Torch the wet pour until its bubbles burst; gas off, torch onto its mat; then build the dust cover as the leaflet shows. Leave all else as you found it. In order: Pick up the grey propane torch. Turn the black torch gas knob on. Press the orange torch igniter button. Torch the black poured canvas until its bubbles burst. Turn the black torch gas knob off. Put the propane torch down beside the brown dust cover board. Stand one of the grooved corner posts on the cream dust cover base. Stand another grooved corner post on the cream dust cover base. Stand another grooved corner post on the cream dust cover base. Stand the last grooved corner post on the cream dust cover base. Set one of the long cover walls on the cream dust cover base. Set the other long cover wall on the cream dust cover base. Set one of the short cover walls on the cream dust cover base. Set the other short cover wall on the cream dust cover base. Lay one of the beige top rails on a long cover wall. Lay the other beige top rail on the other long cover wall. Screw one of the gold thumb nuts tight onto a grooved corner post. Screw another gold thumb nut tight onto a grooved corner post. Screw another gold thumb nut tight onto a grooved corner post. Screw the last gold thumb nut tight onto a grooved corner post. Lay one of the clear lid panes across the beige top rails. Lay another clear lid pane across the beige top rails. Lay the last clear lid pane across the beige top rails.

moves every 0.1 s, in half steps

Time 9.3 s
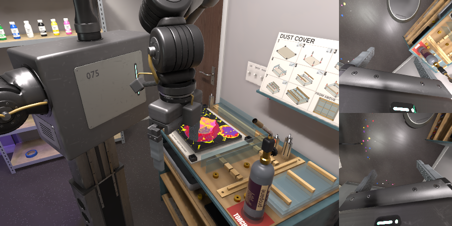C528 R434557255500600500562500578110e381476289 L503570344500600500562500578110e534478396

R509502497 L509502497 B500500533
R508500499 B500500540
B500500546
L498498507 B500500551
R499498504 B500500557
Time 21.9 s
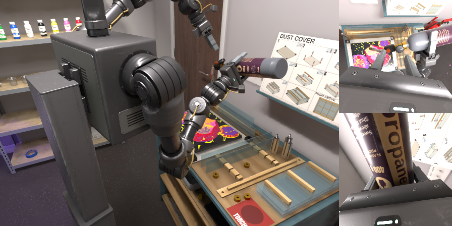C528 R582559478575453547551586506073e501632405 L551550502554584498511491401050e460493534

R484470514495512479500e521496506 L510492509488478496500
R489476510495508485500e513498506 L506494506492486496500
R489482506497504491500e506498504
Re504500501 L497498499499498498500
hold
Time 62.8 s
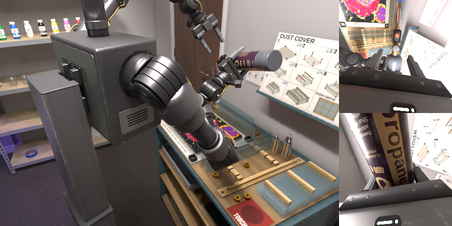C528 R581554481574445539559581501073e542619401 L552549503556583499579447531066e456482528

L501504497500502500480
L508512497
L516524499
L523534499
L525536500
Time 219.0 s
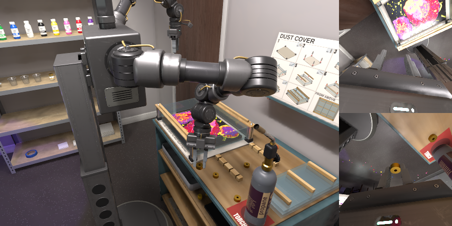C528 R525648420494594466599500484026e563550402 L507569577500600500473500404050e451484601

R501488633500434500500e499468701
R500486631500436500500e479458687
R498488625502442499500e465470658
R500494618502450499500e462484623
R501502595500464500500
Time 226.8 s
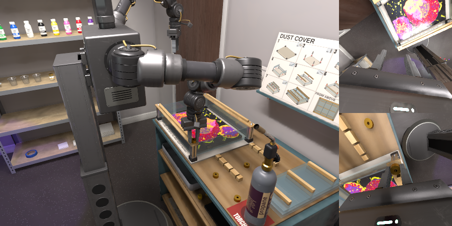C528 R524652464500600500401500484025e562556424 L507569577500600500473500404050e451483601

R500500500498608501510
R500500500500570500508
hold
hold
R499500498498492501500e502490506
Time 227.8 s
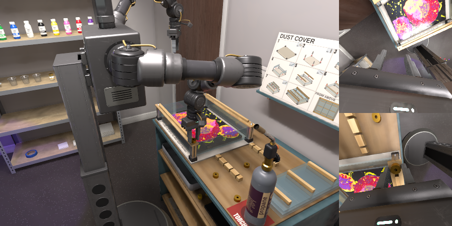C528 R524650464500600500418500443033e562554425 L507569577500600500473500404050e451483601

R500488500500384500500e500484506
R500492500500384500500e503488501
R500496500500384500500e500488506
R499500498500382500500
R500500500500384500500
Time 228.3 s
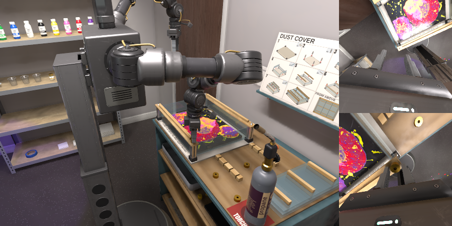C528 R524649464500600500510500400033e562551426 L507569577500600500473500404050e451483601

R500500500500382500500
R500500500500384500500e501492504
R498500501500384500500
R500500500500382500500
R500504500501384502500e500496500
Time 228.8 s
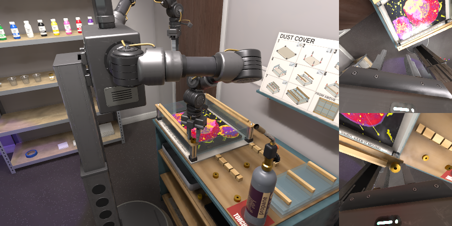C528 R524649464500600500592500461033e562550427 L507569577500600500473500404050e451483601

R500510500501384502500
R500512500500384500500
R499512498500382500500
R500508500500384500500e501498504
R500504500500384500500e501490508
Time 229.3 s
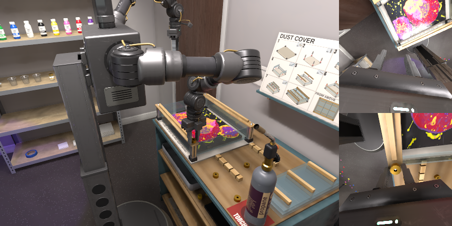C528 R524652464500600500580500560033e562550428 L507569577500600500473500404050e451483601

R500500500500382500500
R497498499501390502483
R497498499501430502500
R500500500
hold
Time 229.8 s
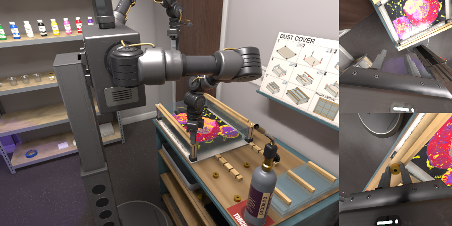C528 R524652464500600500528500596025e562549429 L507569577500600500473500404050e451483601

R500500500500508500500
R500500500500548500500
R500500500500590500500e498502501
R499500498500612500500
R499500498500616500500
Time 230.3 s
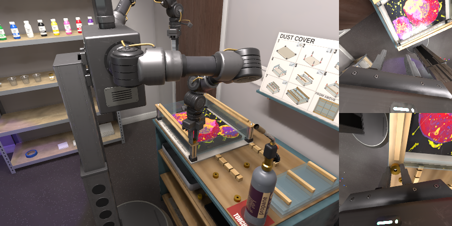C528 R524652464500600500581500559025e562549428 L507569577500600500473500404050e451483601

R500500500499616498500
R500500500499616498500
R500500500500616500500e499504498
R502500499500616500500
R502500499498618501500
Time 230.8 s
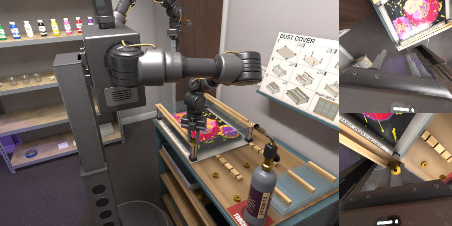C528 R524652464499600500591501459025e562552427 L507569577500600500473500404050e451483601

R499500498497618499500
R499500498499618498500e499504503
R499500498499616498500
R502500499498616501500
R502500499498616501500
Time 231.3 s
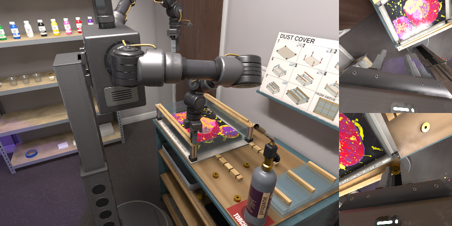C528 R524652464500600500508500400025e562554426 L507569577500600500473500404050e451483601

R499500498498616501500
R499500498500616500500e499504498
R499500498500616500500
R499500498498616501500
R499500498498616501500
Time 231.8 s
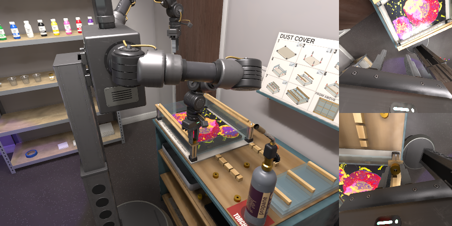C528 R524652464500600500417500444025e562556424 L507569577500600500473500404050e451483601

R499500498498618501500e498506501
R499500498498616501500
R499500498498608501510
R499500498500570500508
R499502498500528500500
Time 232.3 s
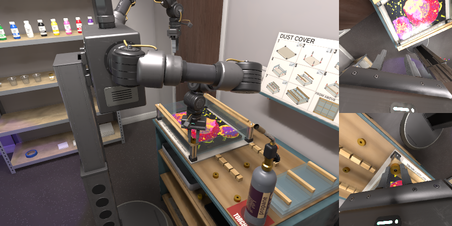C528 R524652464500600500403500525032e561558423 L507569577500600500473500404050e451483601

hold
R500500500
hold
hold
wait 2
R500500500500452500500e501488508
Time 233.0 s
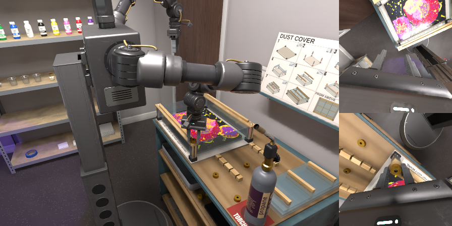C528 R524652464500600500402500522033e561558423 L507569577500600500473500404050e451483601

R500498500500406500500
R500492500500386500500
R498488501500384500500
R500486500500382500500
R500486500500384500500e501480508
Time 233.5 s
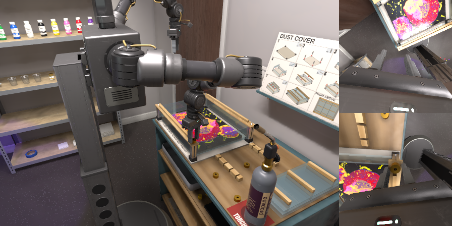C528 R524650464500600500432500427033e562555424 L507569577500600500473500404050e451483601

R500492500500384500500e501482508
R500498500500384500500e501490504
R500500500500384500500
R500500500500382500500
R500500500500382500500e501492504
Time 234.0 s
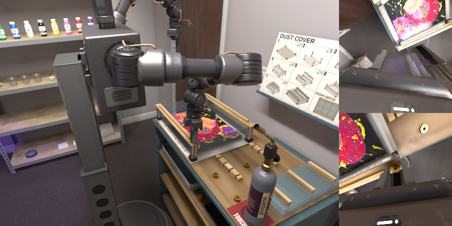C528 R524649464500600500531500405033e562552426 L507569577500600500473500404050e451483601

R499500498500384500500
R499500498500384500500
R500500500500384500500
R500504500500382500500e501494504
R500510500501382502500
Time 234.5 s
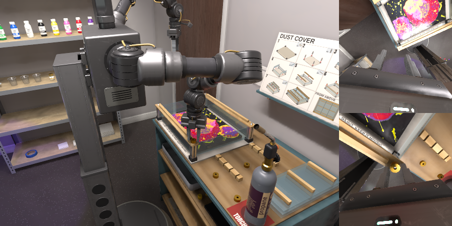C528 R524650464500600500598500481033e562551427 L507569577500600500473500404050e451483601

R500514500501382502500
R500514500500384500500e498504507
R500508500500384500500e499496509
R500502500500384500500e500492506
R500500500500384500500
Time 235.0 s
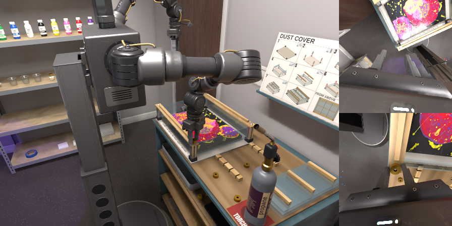C528 R524652464500600500565500576033e562551428 L507569577500600500473500404050e451483601

R498500501500392500483
R500500500501430502500
hold
R499500498500496500500
R499500498500508500500
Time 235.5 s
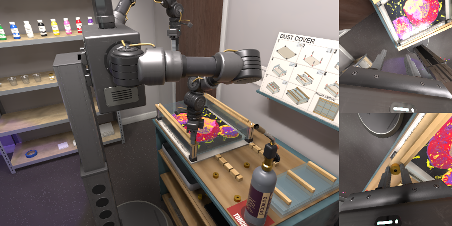C528 R524652464500600500529500596025e562550428 L507569577500600500473500404050e451483601

R500500500500548500500
R500500500500590500500e499504498
R499500498500612500500
R499500498500618500500
R500500500500618500500e499504498
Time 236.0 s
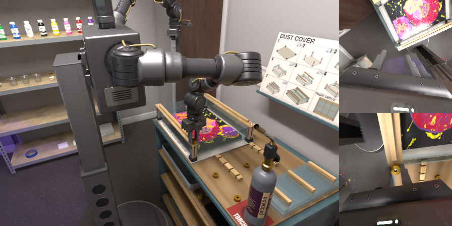C528 R524652464500600500591500541025e562552427 L507569577500600500473500404050e451483601

R500500500499616498500
R500500500497616499500
R500500500500618500500
R499500498500618500500
R499500498500616500500e499504498
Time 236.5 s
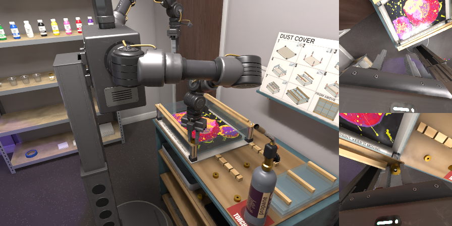C528 R524652464500600500580500440025e562554425 L507569577500600500473500404050e451483601

R500500500498616501500
R500500500498616501500
R499500498498618501500
R499500498500616500500e499506496
R499500498500616500500
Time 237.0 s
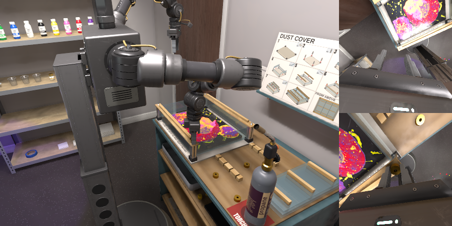C528 R524652464500600501487501401025e562556424 L507569577500600500473500404050e451483601

R500500500498618501500
R500500500498618501500
R499500498498616501500e499506498
R499500498500616500500
R499500498498618501500
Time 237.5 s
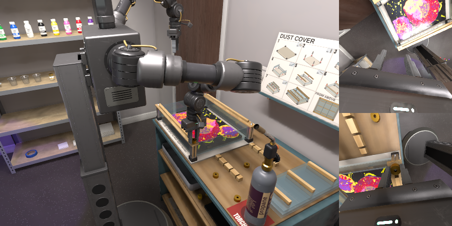C528 R524652464500600500407500463025e561558423 L507569577500600500473500404050e451483601

R499500498498616501500e499502503
R499500498498608501510
R499500498498570501508
hold
R500500500500504500500
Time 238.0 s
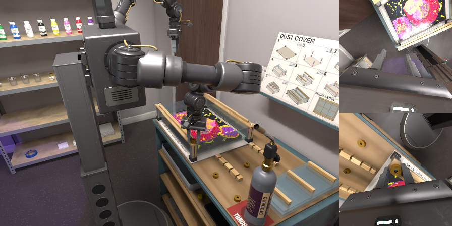C528 R524652464500600500403500525033e561559423 L507569577500600500473500404050e451483601

R500500500500492500500
R500500500500452500500
R500498500500410500500
R500492500500388500500e504482505
R500488500500384500500
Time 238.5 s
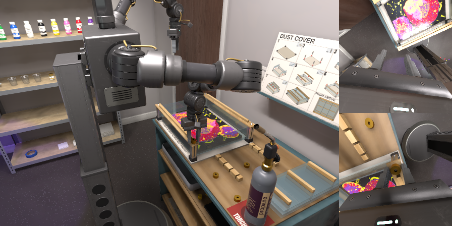C528 R524651464500600500408500462033e561558423 L507569577500600500473500404050e451483601

R500486500500384500500
R498486501500382500500
R500490500500384500500e502482506
R500496500500386500500e503486503
R500500500500384500500
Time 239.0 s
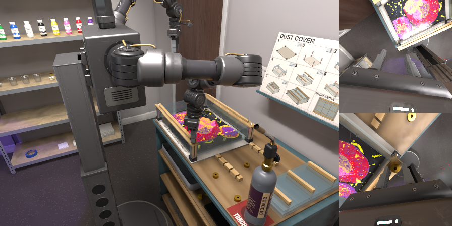C528 R524649464500600500488500401033e562553425 L507569577500600500473500404050e451483601

R500500500500382500500
R500500500500384500500
R500500500500384500500e501490504
R500500500500384500500
R500500500500384500500
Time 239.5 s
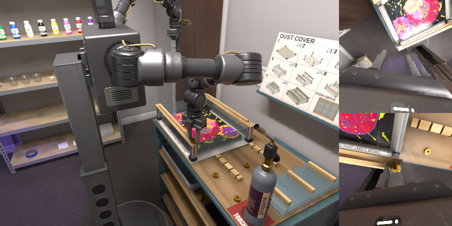C528 R524649464500600500581500442033e562552426 L507569577500600500473500404050e451483601

R499506498501384502500
R500512500501384502500e500502500
R500516500500382500500e500502506
R500514500500382500500e500502506
R498508501500384500500e499502504
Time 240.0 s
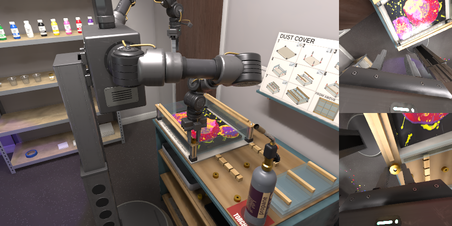C528 R524652464500600500591500542033e562553427 L507569577500600500473500404050e451483601

R498502501500382500500e501496504
R500500500500382500500
R500500500500392500483e503490503
R499500498500430500500
hold
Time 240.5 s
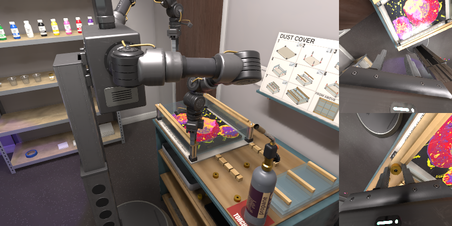C528 R524652464500600500529500596027e562551428 L507569577500600500473500404050e451484601

hold
R500500500
hold
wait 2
R500500500501546502500
R500500500500594500500
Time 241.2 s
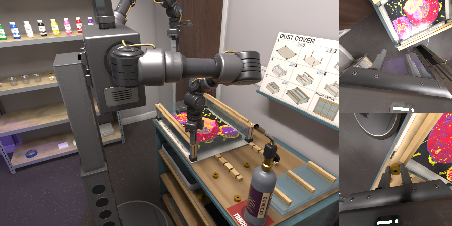C528 R524652464500600499549501587025e562552428 L507569577500600500473500404050e451484601

R500500500500616500500e502504493
R500500500502616499500
R500500500502616499500
R500500500499616498500
R500500500500618500500e499504498
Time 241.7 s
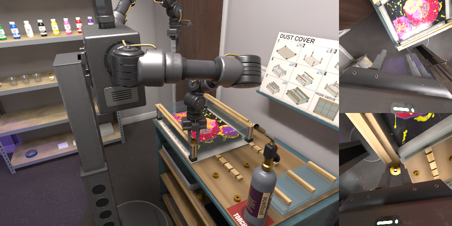C528 R524652464499600500600501500025e562554426 L507569577500600500473500404050e451483601

R502500499499616498500
R500500500499618498500
R502500499499618498500
R501500497499616498500
R501500497499616498500e500502500
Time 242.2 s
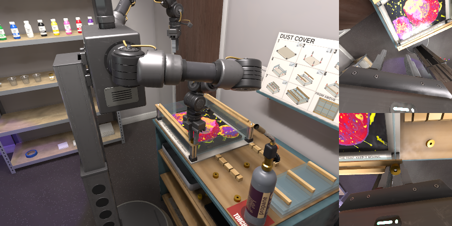C528 R524652464499600500549501413025e562556424 L507569577500600500473500404050e451483601

R502500499499616498500
R502500499497618499500
R501500497497616499500
R499500498497618499500
R499500498498616501500e499502503
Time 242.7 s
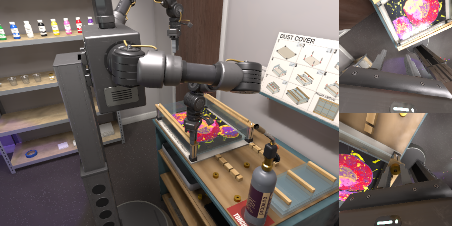C528 R524652464500600500447500415025e561558423 L507569577500600500473500404050e451483601

R499500498498616501500
R499500498498616501500
R499500498498618501500e499502503
R499500498498618501500e502482512
R499500498498610501510
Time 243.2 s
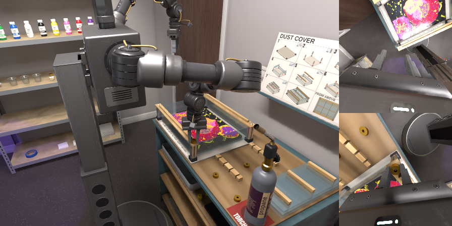C528 R524653464500600500400500504025e561558424 L507569577500600500473500404050e451483601

R499500498500568500508
R499500498500528500500
hold
R500500500498492501500
R500498500500452500500e498492507
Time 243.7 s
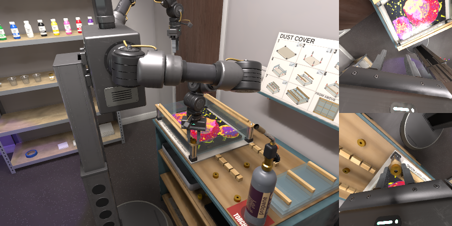C528 R524653464500600500402500519033e561558424 L507569577500600500473500404050e451483601

R501498502500410500500
R500492500500388500500
R500488500500384500500e504478505
R500484500500382500500
R500484500500382500500
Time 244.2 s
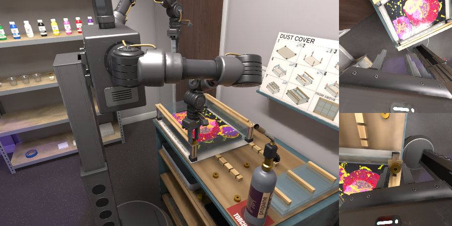C528 R524650464500600500432500427033e562553426 L507569577500600500473500404050e451483601

R500490500500384500500
R500496500500384500500e501488504
R499500498500384500500
R499500498500382500500
R500500500500384500500
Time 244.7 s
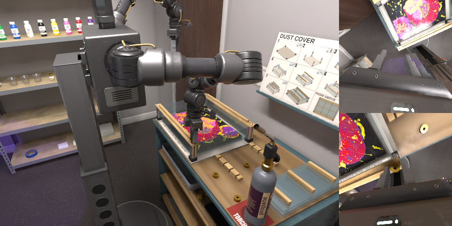C528 R524649464500600500531500405033e562551426 L507569577500600500473500404050e451483601

R498500501500384500500e501488508
R498500501500384500500
R500500500500384500500
R500506500500384500500
R500512500500384500500
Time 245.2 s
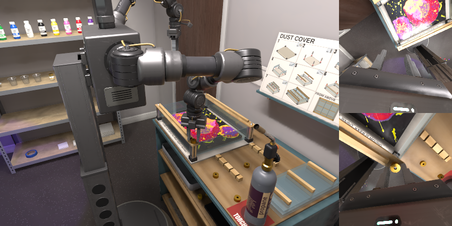C528 R524650464500600500598500480033e562550428 L507569577500600500473500404050e451483601

R500516500500382500500e500502506
R502516499500384500500
R500510500500384500500
R498502501501382502500
R500498500501384502500
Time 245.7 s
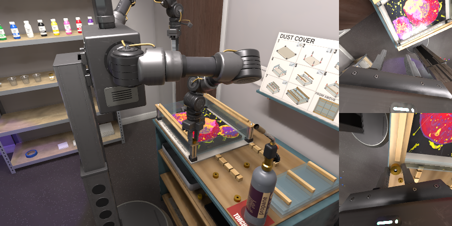C528 R524652464500600500565500576033e562550429 L507569577500600500473500404050e451483601

R501500497500390500483e500488506
R499500498500430500500
hold
hold
R500500500500508500500
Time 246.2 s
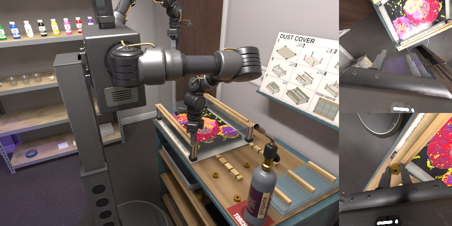C528 R524652464500600500529500596025e561549430 L507569577500600500473500404050e451483601

R500500500500548500500
R500500500500590500500
R500500500500612500500
R500500500500616500500e500508494
R500500500500616500500
